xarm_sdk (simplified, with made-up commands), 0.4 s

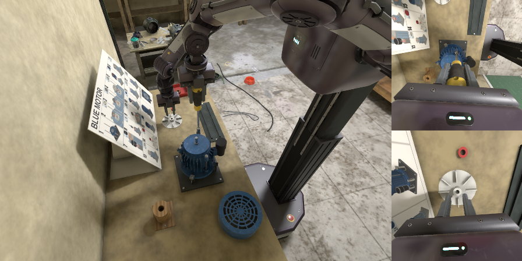R 534 -337 64, 1 0 -100, -100 1 -1, 26. L 448 -70 358, -1 -2 -100, -100 6 1, 33. Base. Camera 577 473 821, -14 -65 -75, -97 25 -3
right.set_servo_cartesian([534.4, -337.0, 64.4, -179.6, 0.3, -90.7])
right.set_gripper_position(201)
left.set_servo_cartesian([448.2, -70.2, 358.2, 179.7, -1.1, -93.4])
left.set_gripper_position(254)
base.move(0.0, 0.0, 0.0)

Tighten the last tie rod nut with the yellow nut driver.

right.set_servo_cartesian([534.6, -337.1, 64.4, -179.7, 0.3, -90.7])
left.set_servo_cartesian([445.9, -70.1, 356.5, 179.3, -1.3, -121.1])
left.set_gripper_position(0)
